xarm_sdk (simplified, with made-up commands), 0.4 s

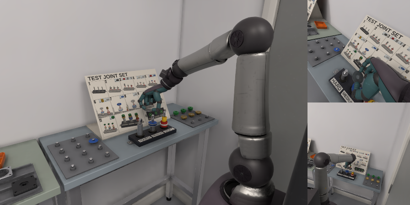R 513 -69 110, -4 26 -97, 99 17 0, 20, tips 17 22 107, 17 70 108, 6 45 64, -10 42 58, -22 41 52. Base. Camera -28 547 428, 61 -73 -32, -76 -64 3
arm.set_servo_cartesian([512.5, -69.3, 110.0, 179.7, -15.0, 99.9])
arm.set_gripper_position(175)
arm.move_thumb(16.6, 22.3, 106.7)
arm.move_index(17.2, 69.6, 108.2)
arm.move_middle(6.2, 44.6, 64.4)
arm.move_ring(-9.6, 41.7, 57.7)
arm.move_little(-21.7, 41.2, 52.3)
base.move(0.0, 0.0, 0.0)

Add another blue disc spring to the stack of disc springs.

arm.set_servo_cartesian([506.2, -93.5, 95.7, 179.9, -14.9, 99.9])
arm.set_gripper_position(43)
arm.move_thumb(16.5, 25.0, 105.3)
arm.move_index(17.4, 65.0, 106.1)
arm.move_ring(-9.7, 41.1, 58.3)
arm.move_little(-21.1, 40.4, 52.8)
